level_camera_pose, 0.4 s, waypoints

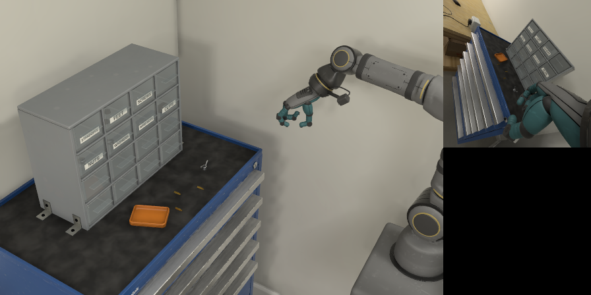R 196 754 1159, -2 100 1, -100 -2 2, 14, tips 14 21 90, 14 59 92, 5 36 62. Camera 922, 1 58 82, 100 -1 0
R549689540498600501400498502014t500500500i500500500m500500500

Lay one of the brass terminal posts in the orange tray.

R521695535494600499407495463012t501501500i501495499m500500501
